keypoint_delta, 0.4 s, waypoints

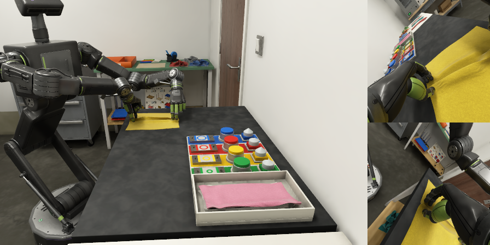R -261 478 1215, 17 98 4, -5 -3 100, 16, tips 15 32 124, 24 64 126, 6 61 125, -10 41 65, -22 39 59. L -54 477 1216, 0 99 -11, -4 11 99, 17, tips 15 -31 124, 24 -63 125, 6 -64 125, -10 -40 66, -22 -40 59. Base. Camera 494, -1 38 92, 100 2 0

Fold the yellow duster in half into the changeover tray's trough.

R500504499500500503500501494t500501500i500498500r500500499l500500500 L500502499498504545502496459t501528499i500483500m500482500r500500500l500500500 B500500501
